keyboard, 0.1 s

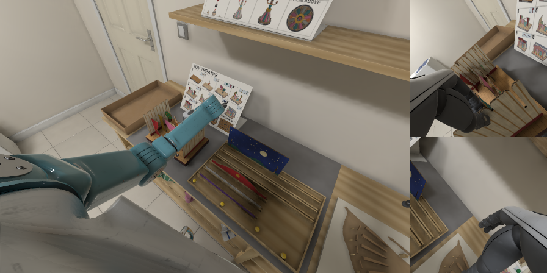R 470 406 80, 0 100 0, 47 0 88, 96, tips 15 -12 123, 21 106 124, 4 106 125. L -57 547 524, -2 100 6, 81 5 -59, 3, tips 13 -34 125, 17 -52 126, 5 -54 125. Base. Head 28 49. Camera 1480, 0 76 65, 100 0 0

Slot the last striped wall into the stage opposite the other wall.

L> r11 z9 thumb 0 4 0 index 1 -7 -1 middle 0 -4 0
